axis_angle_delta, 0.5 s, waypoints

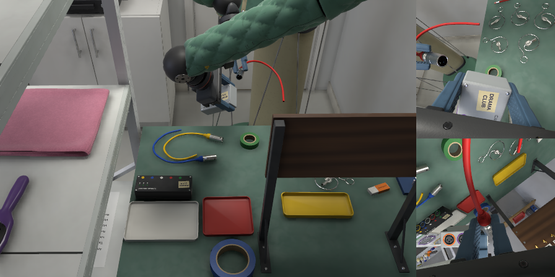R 452 320 256, 34 68 -66, -60 69 40, 18. L 548 380 235, -66 11 -74, 61 66 -45, 60. Camera 1157 1017 924, -46 -55 -69, -76 65 -1

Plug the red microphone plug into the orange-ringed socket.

right position: 0.2 -2.5 0.7; rotation: -0.73 -0.40 0.55 27.1; gripper: 0.0
left position: -4.9 1.9 4.2; rotation: 0.94 -0.11 0.32 18.9; gripper: 5.0
